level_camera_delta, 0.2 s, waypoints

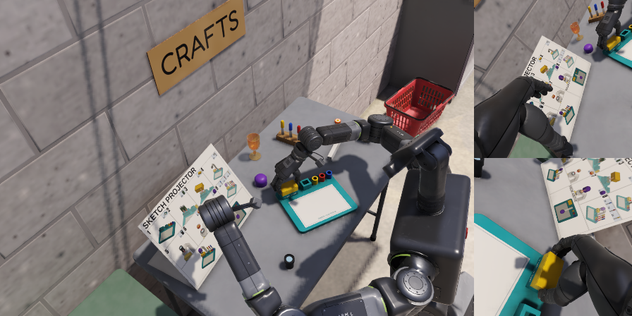R 72 1215 1041, 0 100 2, -92 1 -40, 61, tips 15 7 124, 24 84 125, 6 84 125, -10 43 56, -22 42 51. L -139 964 696, 0 100 0, 26 0 -97, 96, tips 15 12 123, 21 -106 124, 4 -106 125, -13 -107 122, -28 -104 102. Base. Camera 1277, -7 70 71, 99 10 0

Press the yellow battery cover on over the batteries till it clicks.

R501498501500500500485t503542491i499481498m500481496r499500501l501499501 L500500501 B500500500
